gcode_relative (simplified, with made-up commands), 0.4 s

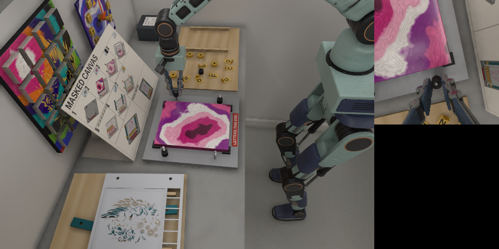R 615 28 70, 0 0 -100, 100 -2 0, 21. Base. Camera 446 759 799, 11 -61 -78, -99 -11 -6

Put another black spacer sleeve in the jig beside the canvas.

G91 G1 X-0.2 Y-0.1 Z-9.4 A0.0 B0.0 C0.0 S12.9
